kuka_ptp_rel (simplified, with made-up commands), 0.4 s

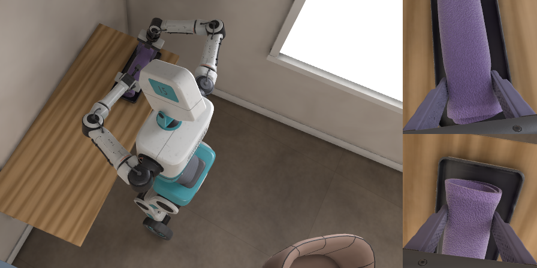R joints 106 76 -124 95 -83 59 -83, 468 -434 57, 19 14 -97, -97 -15 -21, 70. L joints 86 -15 -106 73 -108 51 13, 440 -249 53, 26 -40 -88, -97 -15 -22, 69. Torso joints 362. Base. Camera -224 606 1863, 10 -40 -91, -87 -49 12

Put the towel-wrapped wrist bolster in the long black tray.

R: PTP_REL {A1 -2.83, A2 -8.71, A3 0.13, A4 -9.80, A5 6.39, A6 8.08, A7 -2.11}
R: GRIP(59.8)
L: PTP_REL {A1 -4.47, A2 0.35, A3 4.90, A4 -8.61, A5 13.10, A6 1.76, A7 -14.19}
L: GRIP(59.5)
